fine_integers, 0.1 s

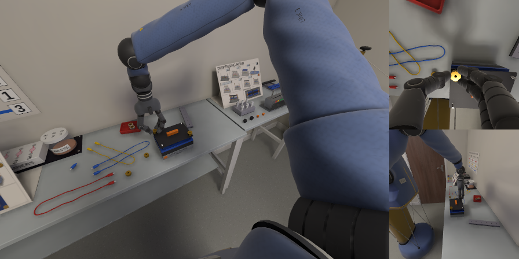R 706 -59 120, 1 -1 -100, 12 -99 1, 13, tips 0 -18 176, 15 16 178, -15 19 179. Base. Camera 134 -37 592, 69 -29 -66, -39 -92 0
70606,-5861,12040,31289,1854,99,1268,0,-1790,17617,1517,1607,17775,-1517,1850,17869,0,0,0

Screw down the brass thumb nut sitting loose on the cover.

70644,-5894,12001,30976,-4748,40,0,0,-840,17243,1517,1141,17614,-1517,877,17485,-2,3,1
